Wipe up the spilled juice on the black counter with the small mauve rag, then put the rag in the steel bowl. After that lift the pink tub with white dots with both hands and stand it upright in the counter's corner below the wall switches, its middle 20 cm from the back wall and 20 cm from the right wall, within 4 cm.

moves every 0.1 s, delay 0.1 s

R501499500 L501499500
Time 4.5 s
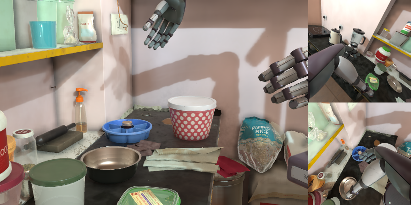C513 R497509515441576473504537593114t515476637i521609641m504609641r487610636l472611618e623464507 L553519374445554564577504563114t515524637i521391641m504391641r487390636l472389618e688468381

hold
Re500502509
Re499503514
Re499503518
Re499503517
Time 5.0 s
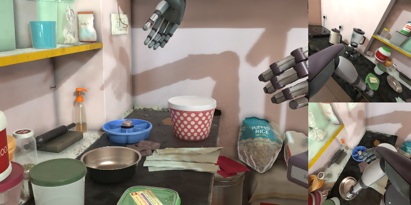C513 R497509514441576473504537593114t515476637i521609641m504609641r487610636l472611618e623465510 L553519374445554564577504563114t515524637i521391641m504391641r487390636l472389618e688468381

Re499503516
Re498504516
Re498504515
Re498505515
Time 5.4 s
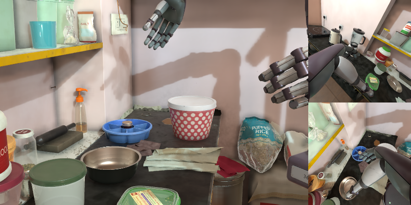C513 R497509514441576473504537593114t515476637i521609641m504609641r487610636l472611618e623466515 L553519374445554564577504563114t515524637i521391641m504391641r487390636l472389618e688468381

Re498504514
Re498505514
Re498504514
Re497505514
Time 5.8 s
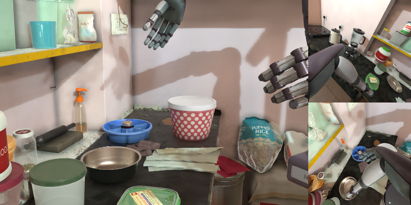C513 R497509514441576473504537593114t515476637i521609641m504609641r487610636l472611618e622467519 L553519374445554564577504563114t515524637i521391641m504391641r487390636l472389618e688468381

Re497505514
Re497505514
Re497505514
Re497506514
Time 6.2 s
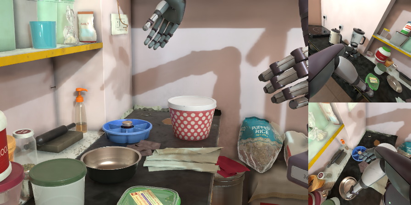C513 R497509515441576473504537593114t515476637i521609641m504609641r487610636l472611618e621469524 L553519374445554564577504563114t515524637i521391641m504391641r487390636l472389618e688468381

Re496506514
Re496507515
Re495507515
Re495508516
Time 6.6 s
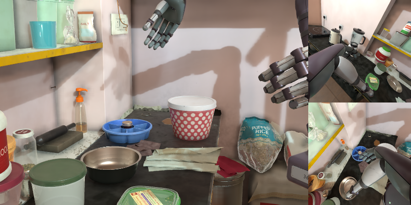C513 R497509515441576473504537593114t515476637i521609641m504609641r487610636l472611618e620471528 L553519374445554564577504563114t515524637i521391641m504391641r487390636l472389618e688468381

Re494508516
Re494509517
Re493510517
Re492511518
